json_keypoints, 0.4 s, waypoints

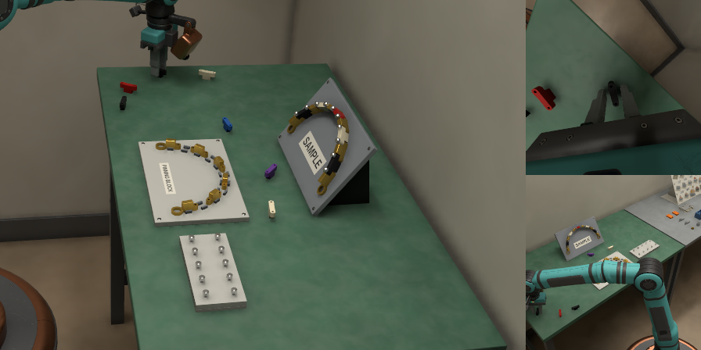R 434 599 22, 0 0 -100, 35 94 0, 26. Camera 738 -1435 1027, 0 84 -54, 99 6 9
{"arm": {"points": [434.7, 598.6, 141.7, 426.1, 576.9, 21.7, 442.3, 620.2, 21.6]}}

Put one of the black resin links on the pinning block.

{"arm": {"points": [434.3, 599.0, 141.1, 431.1, 589.1, 21.2, 438.2, 608.0, 21.1]}}
